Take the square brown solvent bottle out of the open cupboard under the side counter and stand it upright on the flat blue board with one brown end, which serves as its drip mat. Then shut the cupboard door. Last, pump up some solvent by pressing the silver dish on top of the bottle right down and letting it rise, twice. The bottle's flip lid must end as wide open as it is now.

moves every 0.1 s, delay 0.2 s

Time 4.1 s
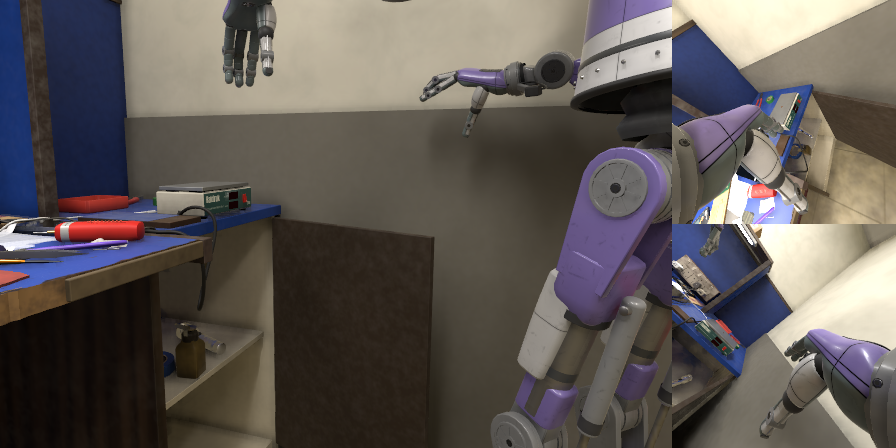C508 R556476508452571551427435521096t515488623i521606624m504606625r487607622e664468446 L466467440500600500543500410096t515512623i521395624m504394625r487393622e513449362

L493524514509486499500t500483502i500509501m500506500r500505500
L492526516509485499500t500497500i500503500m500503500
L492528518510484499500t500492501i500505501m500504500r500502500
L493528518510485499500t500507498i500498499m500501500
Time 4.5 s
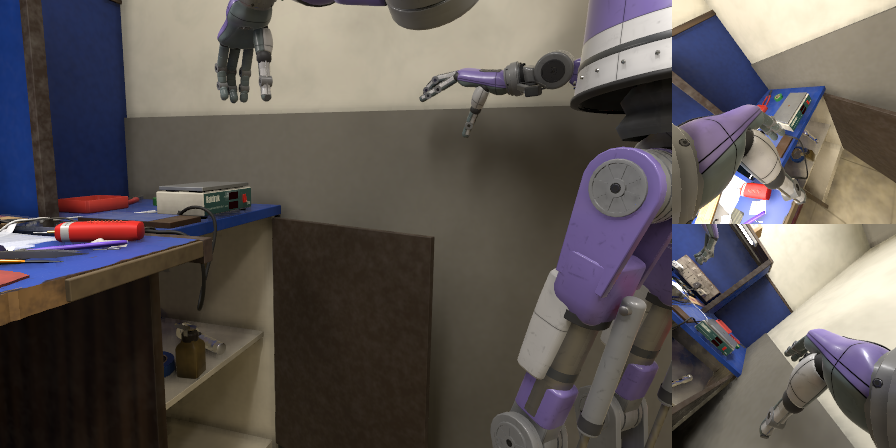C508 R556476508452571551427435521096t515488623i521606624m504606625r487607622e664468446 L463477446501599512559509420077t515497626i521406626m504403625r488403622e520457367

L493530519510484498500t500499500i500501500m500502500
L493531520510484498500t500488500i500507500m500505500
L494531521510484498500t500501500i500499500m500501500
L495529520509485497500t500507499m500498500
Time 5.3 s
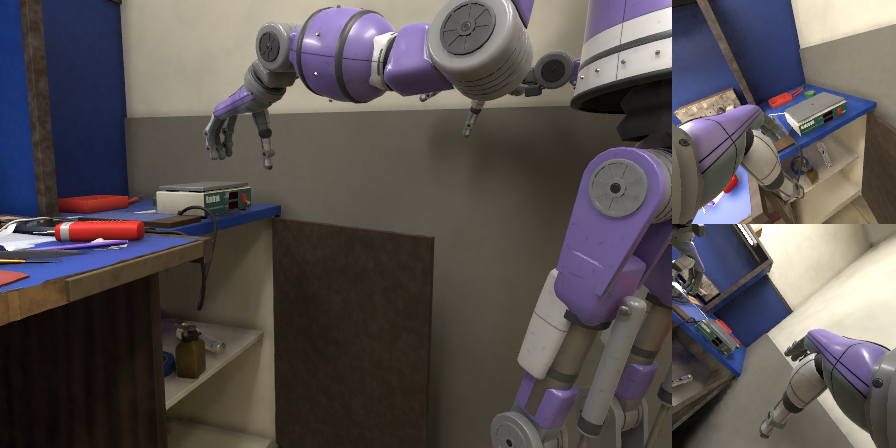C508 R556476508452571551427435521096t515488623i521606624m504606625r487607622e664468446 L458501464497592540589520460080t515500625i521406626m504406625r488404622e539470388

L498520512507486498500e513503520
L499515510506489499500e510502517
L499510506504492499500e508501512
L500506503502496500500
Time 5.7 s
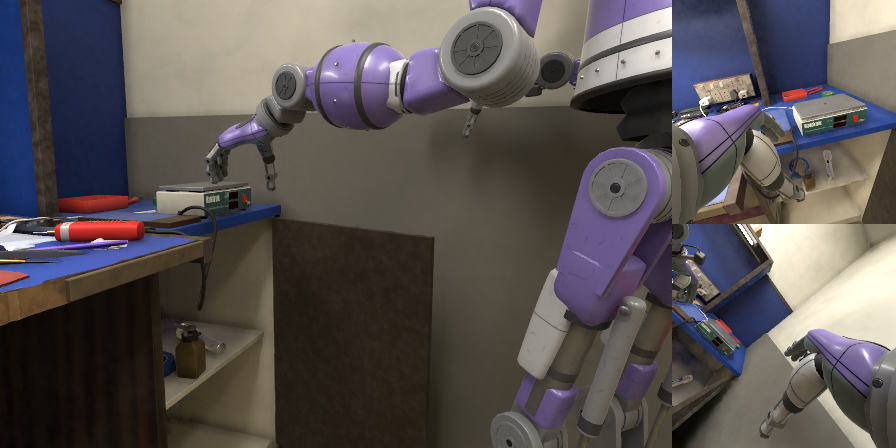C508 R556476508452571551427435521096t515488623i521606624m504606625r487607622e664468446 L456510470490587549596521482081t515501625i521405625m504405625r488404622e543471395

hold
L500501499500500500500
hold
L500500500
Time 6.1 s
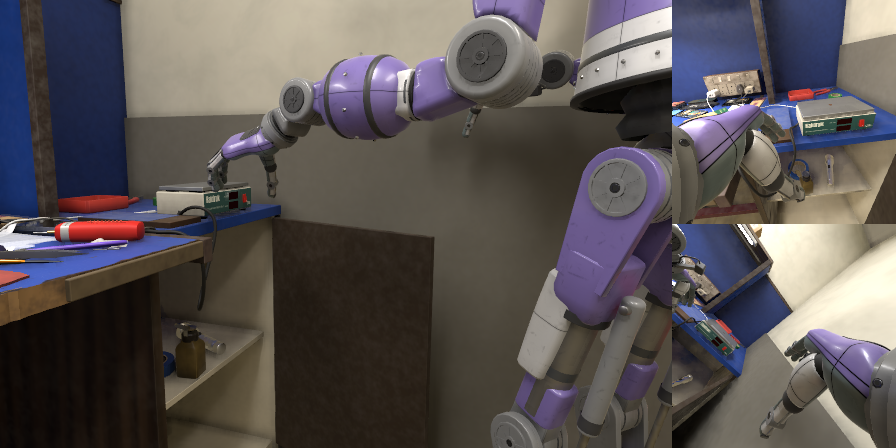C508 R556476508452571551427435522096t515488623i521606624m504606625r487607622e664468446 L456512471488585551597521488081t515501625i521405625m504405625r488404622e544471397

hold
R500503500 L500503499
R500508499499500500500e500504498 L500508498499500500500e501505500
R500512499e500508498 L501512498e501509501
R501515499499500500500e500512499 L501515498499500499500e502513501
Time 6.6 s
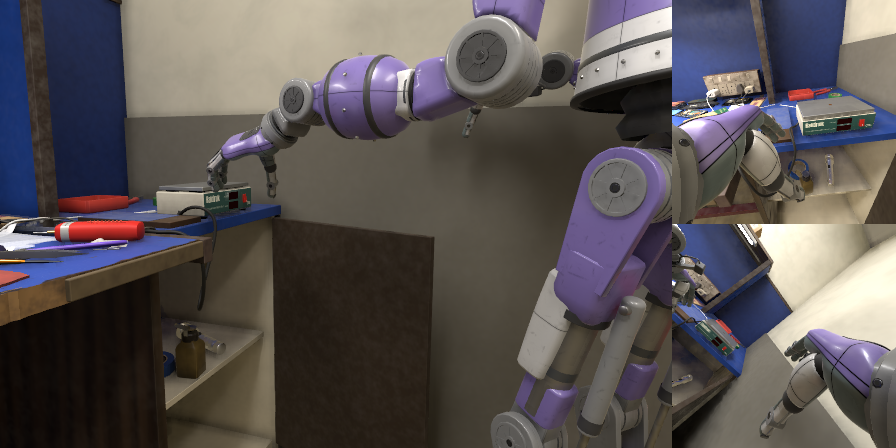C508 R556477508452571551427435522096t515488623i521606624m504606625r487607622e664469446 L456513471488585551597521488081t515501625i521405625m504405625r488404622e544471397

R500515500500500500500e500515499 L500515499e501516501
R500519500e499518499 L501519500e501520500
R500520500500500500500e500520499 L500521500e501522500
R500523500e500521499 L500524500e500522501
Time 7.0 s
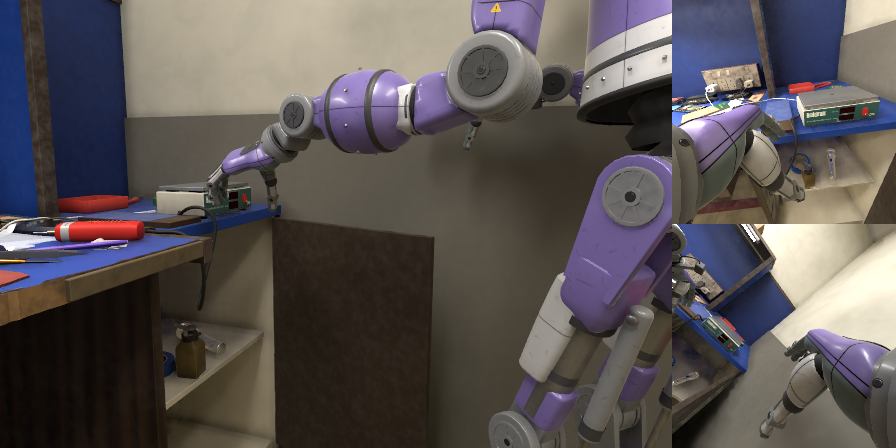C508 R557485508452572550427436523096t515488623i521606624m504606625r487607622e664475445 L457521470489586549597519487081t515501625i521405625m504405625r488404622e545478397

R500525500e499521498 L500525501e500523501
R500522500e499522499 L500521501e500523501
R500519500e500522500 L499518501e500523500
R500519500e500522500 L500519500e500523500
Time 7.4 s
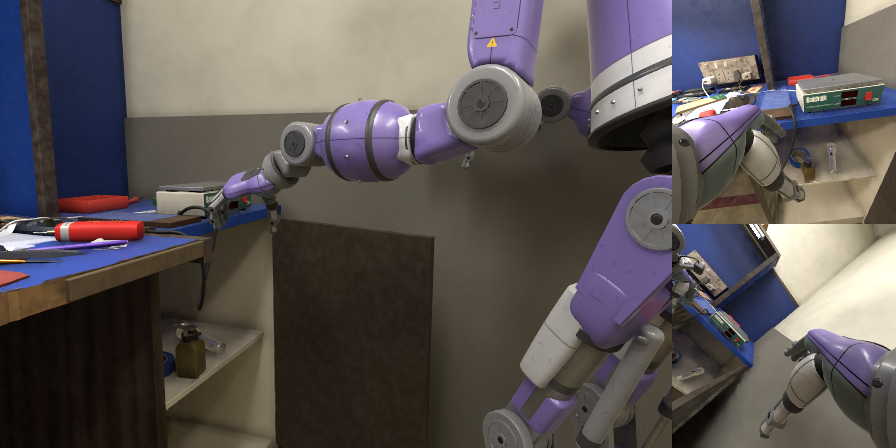C508 R557496508452573550427436523096t515488623i521606624m504606625r487607622e663484445 L457532470489586549597520488081t515501625i521405625m504405625r488404622e545488398

R500520500e500522500 L500520500e500523500
R500519500e499521500 L500519501e500522500
R500520501e499521500 L499520501e500522500
R499519501e499521500 L499520501e500521500
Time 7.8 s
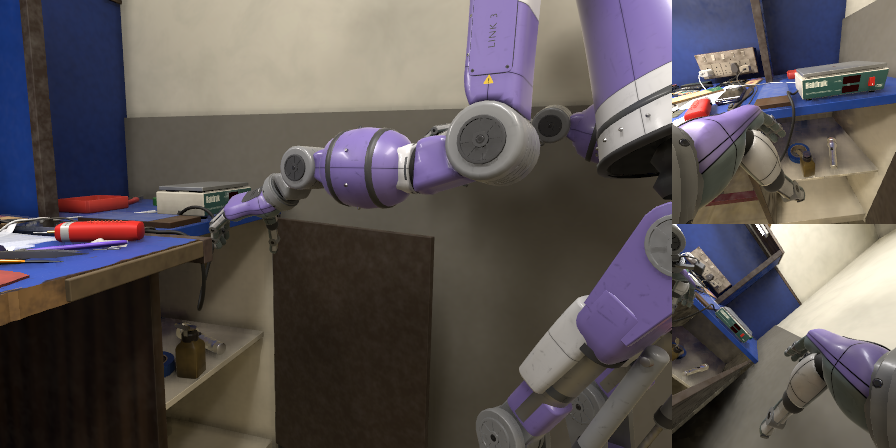C508 R557505508452572550427436523096t515488623i521606624m504606625r487607622e663494445 L457540470489586549597520488081t515501625i521405625m504405625r488404622e545498398

R499519500501500500500e500520500 L500519501e500521500
R500519500e500520499 L500518501e500521500
R500520500e500520499 L500519500e500520500
R500519500e500519500 L500519500e500520500
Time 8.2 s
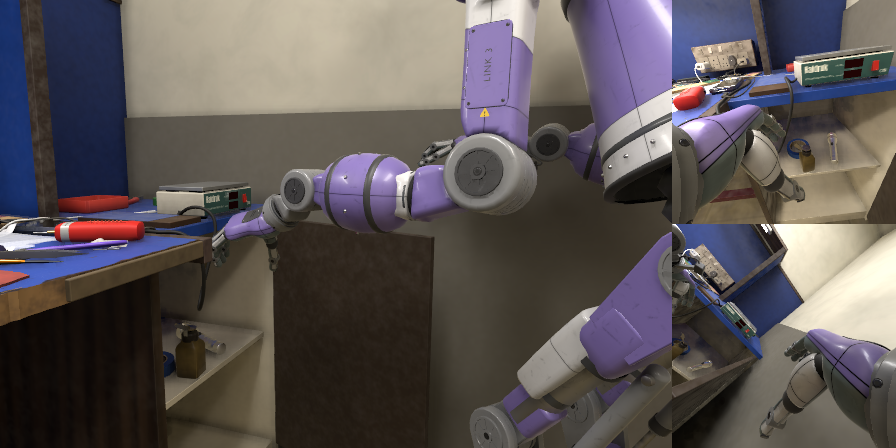C508 R557513508452572550427436522096t515488623i521606624m504606625r487607622e663503445 L457549470489586549597520488081t515501625i521405625m504405625r488404622e545508398

R500519500e500519500 L500519500e500520500
R500519501e500519500 L499519501501500500500e500520501
R500520501500500501500e500518500 L499520501e500519501
R500520500e500518499 L500520500e501518500
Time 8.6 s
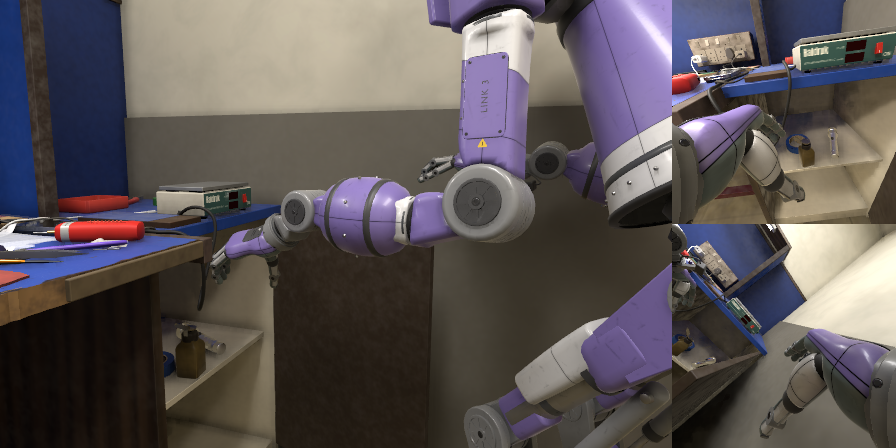C508 R557522508452572550427436522096t515488623i521606624m504606625r487607622e663512445 L457557470489586550597520488081t515501625i521405625m504405625r488404622e545516398

R500520500e500518499 L500520500e501519500
R500518500e500518500 L500519500e500519500
R500520500e500518500 L500519500e500518500
R500520500e500518500 L500519501e500519501
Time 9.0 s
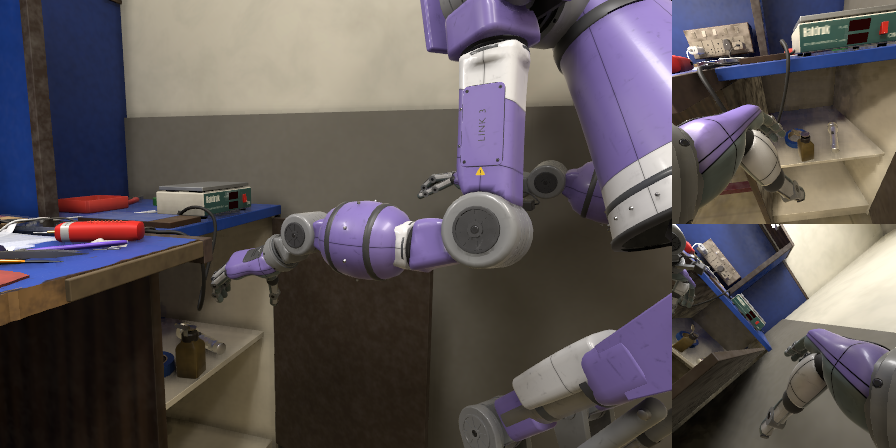C508 R557530508452572550427435522096t515488623i521606624m504606625r487607622e663520444 L456566471489586550597520488081t515501625i521405625m504405625r488404622e545525398

R500520500e499518500 L499520501e500519501
R500521501e499518499 L500522500e500519501
R500520501e499518500 L500520500e501518500
R500521500e500518500 L500520500e501519500
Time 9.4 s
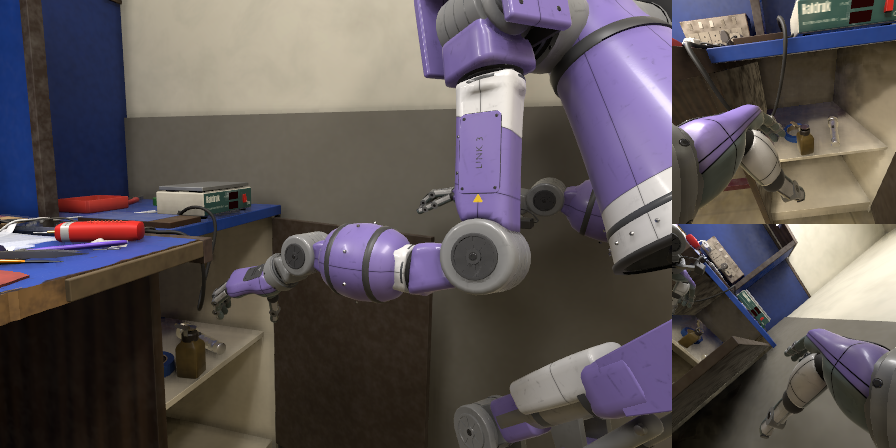C508 R557539508452572550427435522096t515488623i521606624m504606625r487607622e663528444 L456575471489586550597520488081t515501625i521405625m504405625r488404622e545533399

R500521500e500519500 L500520500e500519500
R500522500e500519500 L500522500e500520501
R500521500e500519499 L500522501e500519501
R500521500501500500500e500519499 L500521500e501519501
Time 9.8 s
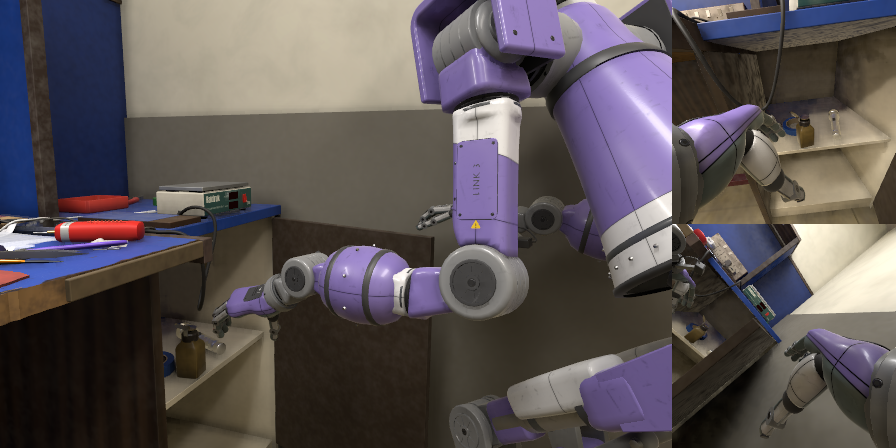C508 R557548508452572550427435522096t515488623i521606624m504606625r487607622e663536444 L456584471489586550597520488081t515501625i521405625m504405625r488404622e545541399

R500519500e500519500 L500519500e501519500
R500519500e500519500 L500520500e500520500
R499520500e499519500 L499519501500500501500e500520500
R499521500e499520500 L499520500e501521501
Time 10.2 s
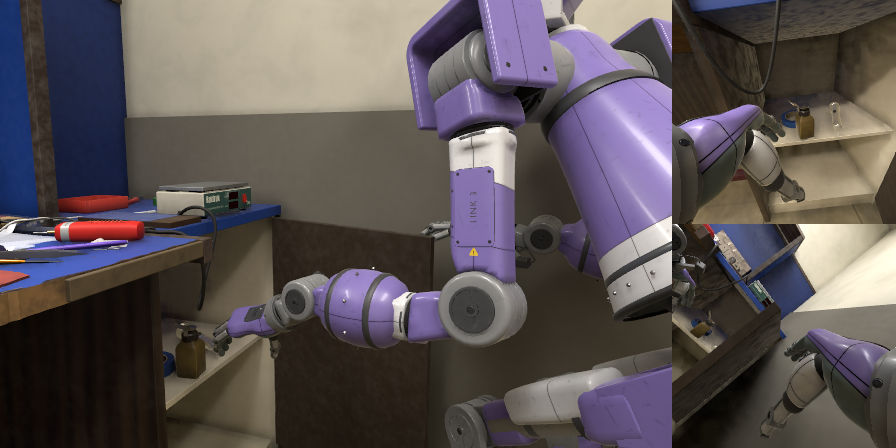C508 R557557508452571551427435522096t515488623i521606624m504606625r487607622e663544444 L456593471489586550597520488081t515501625i521405625m504405625r488404622e545550399

R500518500e500520500 L500518500e501521500
R500514500e500520500 L500515500e501520499
R500512500e500516500 L500512500e500516500
R500507500e500509500 L500508501e501510500
